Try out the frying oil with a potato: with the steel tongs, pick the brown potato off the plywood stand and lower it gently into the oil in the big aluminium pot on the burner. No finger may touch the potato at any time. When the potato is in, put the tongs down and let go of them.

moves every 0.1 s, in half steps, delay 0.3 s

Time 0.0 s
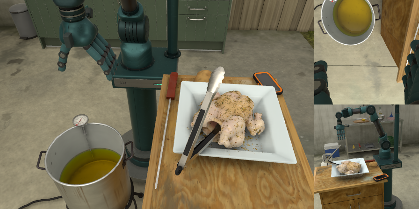C541 R449598406500600500599500489126t500424645i535574647m512574647r488574647l465574647

hold
R504502496500502496500t500503500i500496500m500496500r500496500l500496500
R512506492500506490500t500507500i500493500m500493500r500493500l500493500
R518508488498510484500t500510500i500491500m500491500r500491500l500491500
R524510487498514480500t500510499i500490499m500490499r500490499l500490499
R526512487501514478500t500509499i500490499m500490499r500490499l500490499
R530514485501516474500t500507500i500490500m500490500r500490500l500490500
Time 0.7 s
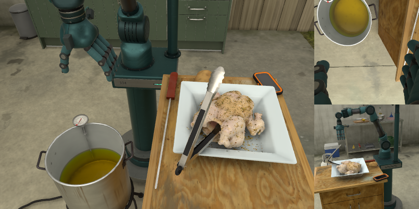C541 R451599405504600500599496486120t500429645i535568647m512568647r488568647l465568647

R532516483499518470500t500507499i500490500m500490500r500490500l500490500
R536518483499518468500t500507499i500489500m500489500r500489500l500489500
R538518483501520466500t500508499i500489500m500489500r500489500l500489500
R538516483501520466500t500508500i500489500m500489500r500489500l500489500
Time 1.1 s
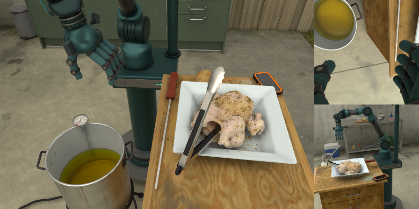C541 R457601401520598498595480475098t500439645i535555647m512555647r488555647l465555647

R536516483501520468500t500509500i500489500m500489500r500489500l500489500
R538518481499520468500t500510500i500488500m500488500r500488500l500488500
R538518481499520468500t500511500i500490500m500490500r500490500l500490500
R536516481499520468500t500511500i500495500m500495500r500495500l500495500
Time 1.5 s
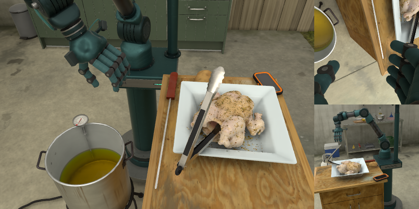C541 R466604397541591493584459463077t500446645i535542646m512542646r488542646l465542646

R536516481499520468500t500511500i500497500m500497500r500497500l500497500
R538518481499518468500t500511500
R538518481499518470500t500501500i500499500m500499500r500499500l500499500
R538518481499520470500t500507498i500496499m500496499r500496499l500496499
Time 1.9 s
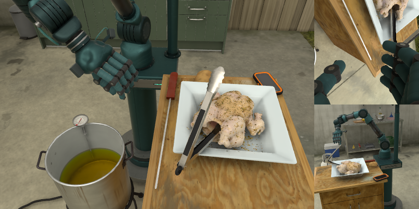C541 R474608393559580485566442452057t500456645i535532647m512532647r488532647l465532647

R538516481499520470500t500502500i500499500m500499500r500499500l500499500
R538518481499520470500t500505500
R538518481499520468500t500504500i500499500m500499500r500499500l500499500
R538518483499520468500t500511498i500496499m500496499r500496499l500496499
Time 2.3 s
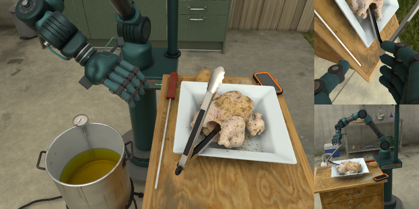C541 R483611388572565475544429445048t500463644i535529646m512529646r488529646l465529646

R538518483499520470500t500502500i500501500m500501500r500501500l500501500
R540518483499520470500
R540518481499520470500t500498501
R540518481499520470500
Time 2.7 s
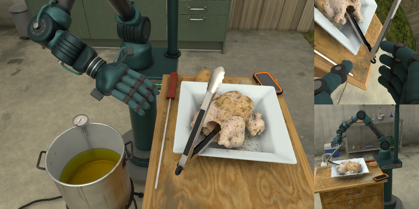C541 R491615384580547463519422441040t500469644i535527646m512527646r488527646l465527646

R538518481499518470500
R540516483499518470500
R540518483499520470500
R540518483499520470500
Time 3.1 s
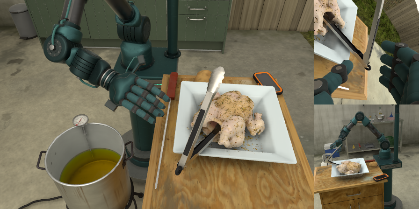C541 R500618380582529451493420440044t500468644i535530646m512530646r488530646l465530646

R540520481499520470500
R534514485499516474500
R526510489500512480500
R514506494500508488500
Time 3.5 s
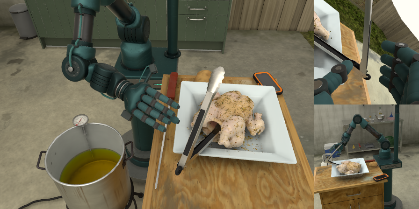C541 R508621376579510440467424444044t500468644i535530646m512530646r488530646l465530646

hold
R502500500
hold
Rt500501500i500499500m500499500r500499500l500499500
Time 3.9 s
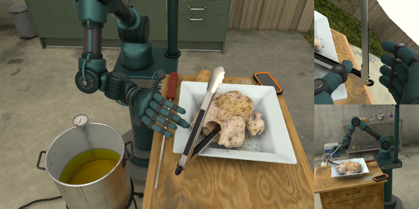C541 R513623373575501433454429447044t500468644i535530646m512530646r488530646l465530646

R510502486500502500500t500502499i500499500m500499500r500499500l500499500
R525506471500504502500t500506499i500498500m500498500r500498500l500498500
R531506467t500502500
R527504473t500503500i500499500m500499500r500499500l500499500
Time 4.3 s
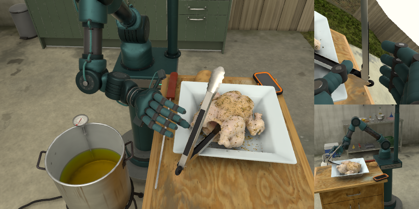C541 R513623373574501433454429447044t500468644i535530646m512530646r488530646l465530646

R520502478500502500500t500509498i500496499m500496499r500496499l500496499
R520500482t500502500i500498500m500498500r500498500l500498500
R514500488t500502500i500499500m500499500r500499500l500499500
Rt500507499i500497500m500497500r500497500l500497500
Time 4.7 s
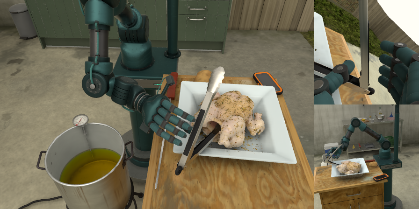C541 R519624367573501432453428448039t500471644i535528646m512528646r488528646l465528646

Rt500499501i500499501m500499501r500499501l500499501
Rt500503500i500499500m500499500r500499500l500499500
Rt500498501
Rt500503501i500497500m500497500r500497500l500497500
Rt500504500i500496500m500496500r500496500l500496500
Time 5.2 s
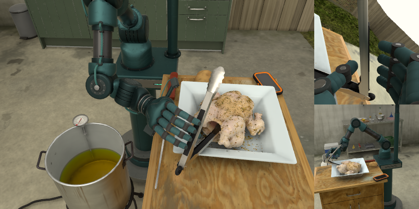C541 R521624365573501432453428448031t500476644i535525646m512525646r488525646l465525646

Rt500504500i500496500m500496500r500496500l500496500
Rt500505500i500496500m500496500r500496500l500496500
Ri500496500m500496500r500496500l500496500
Rt500504500i500496500m500496500r500496500l500496500
Rt500505500i500496500m500496500r500496500l500496500
Ri500496500m500496500r500496500l500496500
Rt500499500i500496500m500496500r500496500l500496500
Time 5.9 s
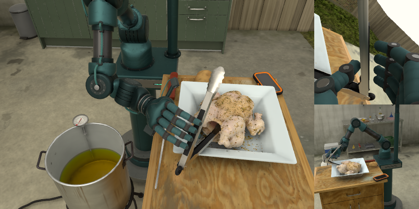C541 R521624365573501432453428448020t500481644i535519646m512519646r488519646l465519646

Ri500496500m500496500r500496500l500496500
Ri500496500m500496500r500496500l500496500
Ri500495500m500496500r500496500l500496500
Ri500495500m500496500r500496500l500496500
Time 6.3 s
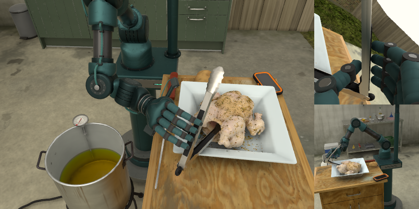C541 R521624365573501432453428448013t500483644i535514646m512514646r488514646l465514646

Ri500501500m500495500r500495500l500495500
Rt500503499i500499500m500499500r500499500l500499500
Rt500513495i500495498m500497498r500497498l500497498
Rt500522490i500491496m500494496r500493496l500493496
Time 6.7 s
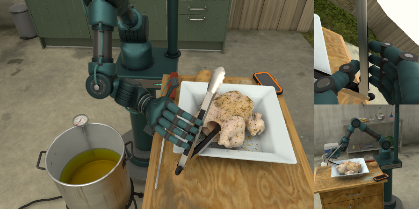C541 R521624365573501432453428448012t500481645i535510647m512510647r488510647l465510647

Rt500524488i500490496m500491496r500491496l500491496
Rt500523489
hold
Rr500491496l500491496
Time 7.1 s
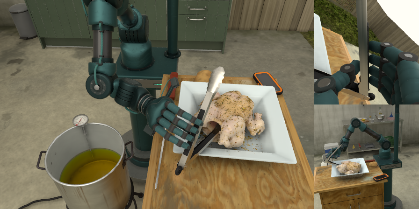C541 R521624364573501432453428448008t500483643i535510646m512510646r488510646l465510646

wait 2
Rt500514495i500494498m500494498r500494498l500494498
Rt500502499i500499500m500499500r500499500l500499500
Rt500499500i500501500m500501500r500501500l500501500
hold
Rt500500499i500501500m500501500r500501500l500501500
Rt500499500m500501500r500501500l500501500
Rt500497500i500503500m500503500r500503500l500503500
Rt500497500
hold
Ri500505500m500504500r500504500l500504500
R498500502m500504500r500504500l500504500
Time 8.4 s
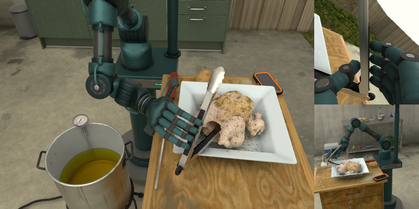C541 R521624365573501432453428448016t500480644i535514647m512514647r488514647l465514646

R494500506t500501501
R492500506i500496500m500496500r500496500l500496500
Rt500504500
Rt500505500i500494500m500495500r500495500l500495500
Rt500505500i500494500m500495500r500495500l500495500
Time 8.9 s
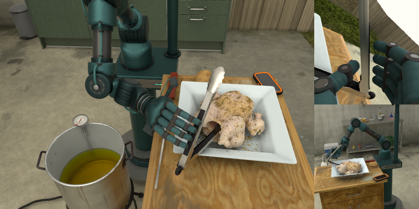C541 R520624365573501432453428448021t500479644i535518647m512518647r488518647l465517647

Rt500505500i500494500m500495500r500495500l500495500
Rt500499500i500497500m500495500r500495500l500495500
Rt500504498m500499499r500499499l500499499
R500500502t500514495i500495498m500496498r500496498l500496498
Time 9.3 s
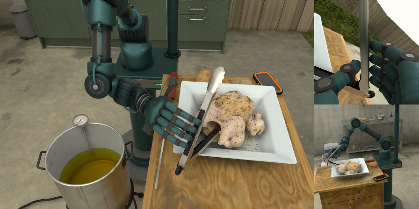C541 R520624365573501432453428448011t500482645i535512647m512512647r488512647l465511647

Rt500523489i500492495m500493496r500493496l500493496
R500500500t500525488i500490495m500491496r500491496l500491496
Ri500489495m500490496r500490496l500491496
hold
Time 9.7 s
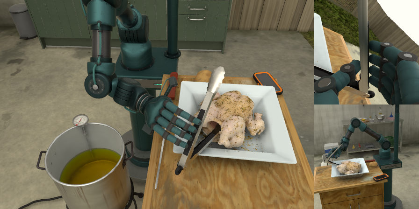C541 R520624366573501432453428448009t500483644i535511647m512511647r488510647l465510647

hold
R494498494
R488496486
R481492474
R473490465
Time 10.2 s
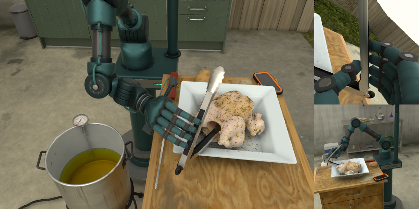C541 R520624365573501432453428448008t500484644i535510646m512510646r488510646l465510646

R467490459
R463488455
R463488453
R463488451
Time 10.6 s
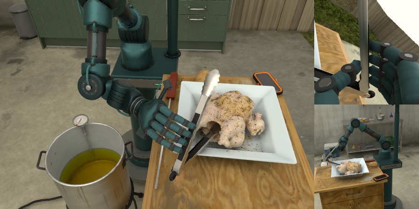C541 R515623359573501432453428448008t500484644i535510646m512510646r488510646l465510646

R465488455
R469488461
R477480471
R486466484
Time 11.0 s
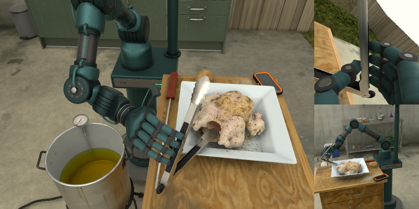C541 R507620349573501432453428448008t500484644i535510646m512510646r488510646l465510646

R492438492500498502500
R498418498498496506500
R502408504496494508500
R504416508496492510500
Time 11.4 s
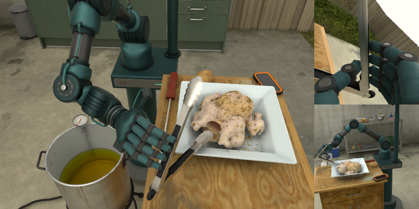C541 R503616344573501432453428448008t500484644i535510646m512510646r488510646l465510646

R510432518496490514500
R517446532494486518500
R523462545491482522500
R527476551491478524500
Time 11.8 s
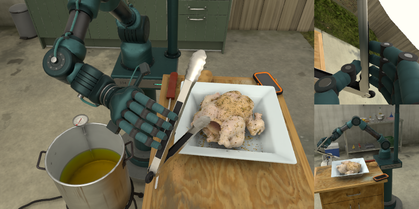C541 R503597345577505436461424448008t500484644i535510646m512510646r488510646l465510646

R531480557491476526500
R531482557489476528500
R531480559489476528500
R531480557491478528500
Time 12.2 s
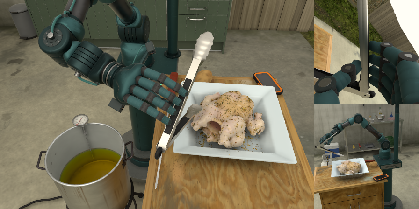C541 R509590355583515446482416448008t500484644i535510646m512510646r488510646l465510646

R533480559489476528500
R533480559489476528500
R531482557491476528500
R533480557491476528500
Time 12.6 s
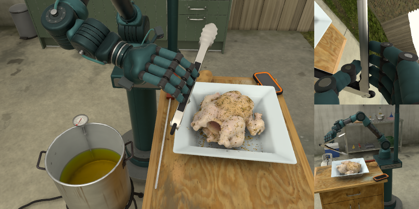C541 R516586368586529459508411454008t500484644i535510646m512510646r488510646l465510646

R535480559489476528500
R533480559489478528500
R533480559489476528500i500491496l500490496
R533482557491476528500
